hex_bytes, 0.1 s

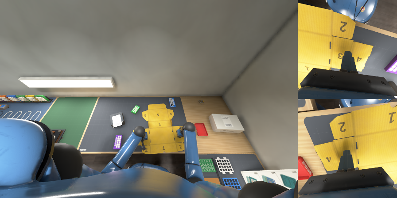R 266 871 284, -3 100 7, -100 -3 -9, 0. L -56 871 256, 2 100 7, -100 3 -8, 0. Base. Camera 925, 0 78 62, 100 0 0

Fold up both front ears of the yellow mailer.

8CE7508088108027FEFFF8CD8B88067EB7FB802FEE800800800
